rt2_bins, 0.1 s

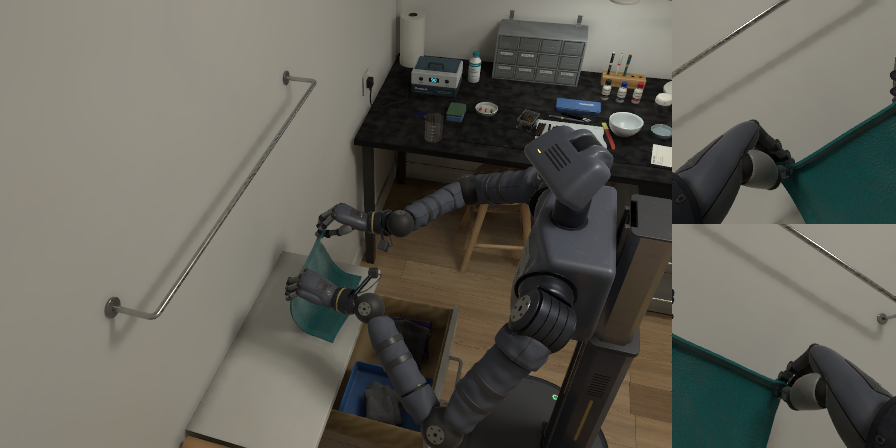R 660 -49 310, 75 19 -63, 64 1 77, 0, tips 15 42 125, 21 53 126, 2 50 124, -12 47 122, -27 49 109. L 657 157 310, 76 -16 -63, -64 -1 -77, 0, tips 13 -40 124, 21 -48 125, 3 -49 126, -13 -46 122, -28 -49 110. Base. Camera 159 1063 1458, 28 -68 -68, -94 -33 -6

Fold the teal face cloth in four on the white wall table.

0 134 128 123 128 128 128 255 128 128 128 128 128 128 128 128 128 128 128 128 128 128 128 134 128 123 128 128 128 255 128 128 128 128 128 128 128 128 128 128 128 128 128 128 128 128 128 128
